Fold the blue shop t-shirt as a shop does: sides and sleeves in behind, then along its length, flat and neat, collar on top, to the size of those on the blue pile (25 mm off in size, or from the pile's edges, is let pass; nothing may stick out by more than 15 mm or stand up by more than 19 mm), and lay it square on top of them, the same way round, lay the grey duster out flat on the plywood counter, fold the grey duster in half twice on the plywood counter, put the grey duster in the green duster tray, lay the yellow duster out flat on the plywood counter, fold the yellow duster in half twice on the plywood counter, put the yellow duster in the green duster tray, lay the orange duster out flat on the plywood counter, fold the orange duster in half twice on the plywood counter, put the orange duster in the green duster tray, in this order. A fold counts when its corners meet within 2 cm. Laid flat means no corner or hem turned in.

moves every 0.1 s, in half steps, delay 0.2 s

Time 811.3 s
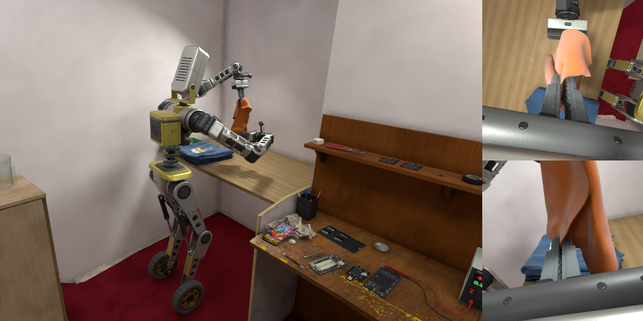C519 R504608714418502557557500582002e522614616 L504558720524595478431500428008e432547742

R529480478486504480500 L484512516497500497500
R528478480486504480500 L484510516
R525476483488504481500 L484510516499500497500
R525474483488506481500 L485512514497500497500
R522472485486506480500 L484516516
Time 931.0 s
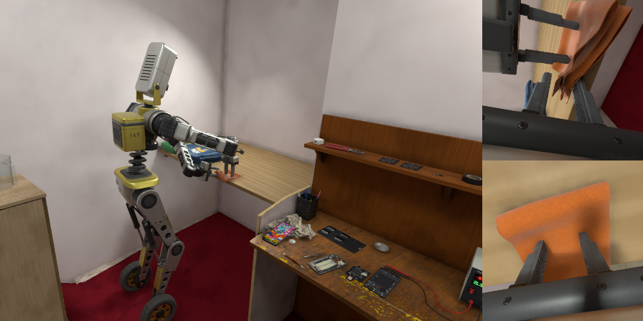C519 R490667664500600500572500431044e489601593 L472660660567526569482597481031e405621682

L503500503
L501500503
hold
hold
L501502503494500504500e504492506
L503502503488500511495
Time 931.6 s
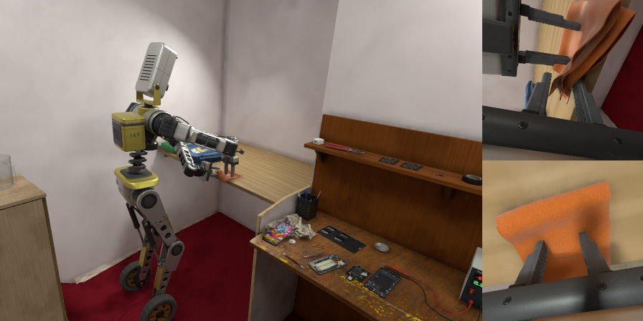C519 R490667664500600500572500431044e489601593 L473660661567526569482597481031e405621683

L505504504487500512500
L503506503487500512493
L500508500490500509500
L499508497494500506494
L499508497494500504500
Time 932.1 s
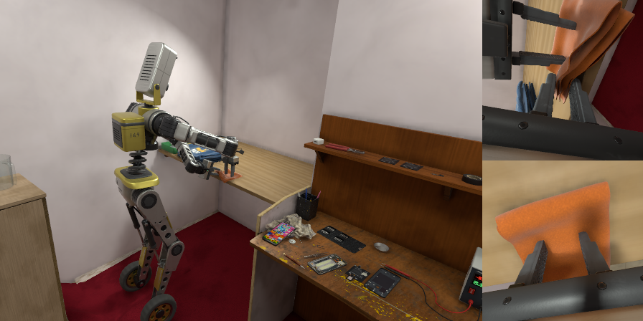C519 R490667664500600500572500431044e489601593 L474661661564538567474593473020e405619685

L498506499497500501495
L498506499
L499506497500500500495
L499506497
hold
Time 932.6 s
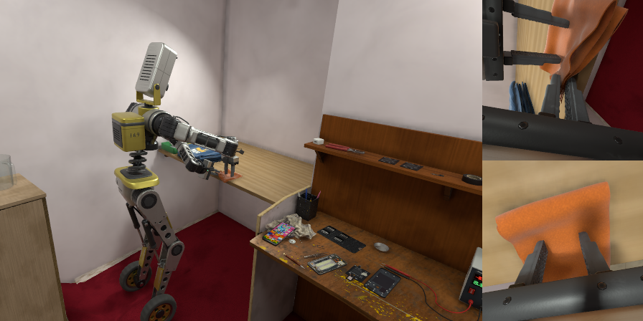C519 R490667664500600500572500431044e489601593 L473663661563542565471591470008e404620686

hold
hold
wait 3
R502488501
R502474501
R502466501
